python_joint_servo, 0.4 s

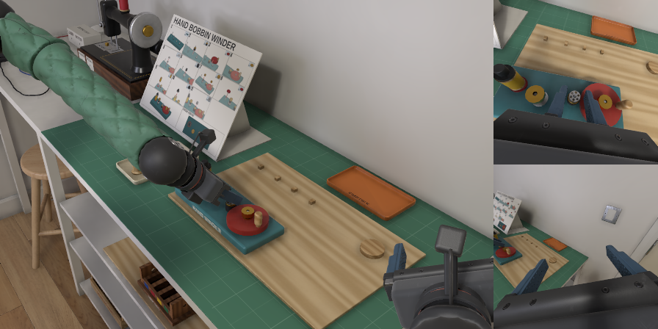R joints 13 56 20 138 -114 60 -10, 627 -396 300, 89 42 -17, 45 -79 43, 110. L joints 111 42 -117 130 -137 67 95, 718 98 70, 72 -9 -69, -13 -99 0, 32. Torso joints 501. Camera 129 -547 716, 59 60 -54, 71 -70 1
right.servo_j([0.229, 0.969, 0.356, 2.410, -1.988, 1.044, -0.176])
right.gripper.move(0.110)
left.servo_j([1.932, 0.740, -2.048, 2.269, -2.385, 1.163, 1.666])
left.gripper.move(0.032)
torso.move(0.501)

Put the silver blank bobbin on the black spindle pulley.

right.servo_j([0.231, 0.970, 0.355, 2.410, -1.988, 1.045, -0.175])
left.servo_j([2.038, 0.774, -2.005, 2.312, -2.273, 1.177, 1.608])
